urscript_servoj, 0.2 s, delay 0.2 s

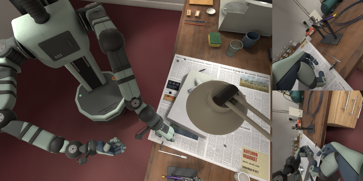R joints 85 24 65 69 -12 -21 54, 630 48 870, 2 97 26, 58 20 -79, 9, tips 15 24 91, 14 55 92, 6 37 63, -8 34 55. L joints 112 -3 7 62 25 -15 29, 698 218 800, 8 -8 -99, -80 -60 -1, 14, tips 14 -21 91, 14 -58 92, 6 -37 62, -8 -34 56. Torso joints 620. Camera 744 114 1522, -41 14 -90, 48 87 -9
servoj([1.4768, 0.4207, 1.1375, 1.2122, -0.2131, -0.3634, 0.9384]) # right
rq_move(227) # right
set_thumb([0.015, 0.024, 0.091]) # right
set_index([0.014, 0.055, 0.092]) # right
set_middle([0.006, 0.037, 0.063]) # right
set_ring([-0.008, 0.034, 0.055]) # right
servoj([1.9575, -0.0603, 0.1155, 1.0735, 0.4404, -0.2580, 0.5053]) # left
rq_move(211) # left
set_thumb([0.014, -0.021, 0.091]) # left
set_index([0.014, -0.058, 0.092]) # left
set_middle([0.006, -0.037, 0.062]) # left
set_ring([-0.008, -0.034, 0.056]) # left
set_torso([0.620])

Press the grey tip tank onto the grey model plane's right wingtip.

set_thumb([0.015, 0.024, 0.090]) # right
set_index([0.015, 0.054, 0.092]) # right
set_middle([0.006, 0.036, 0.062]) # right
servoj([1.8839, -0.0866, 0.1191, 0.9718, 0.4631, -0.2998, 0.5319]) # left
set_thumb([0.015, -0.021, 0.090]) # left
set_middle([0.005, -0.037, 0.062]) # left
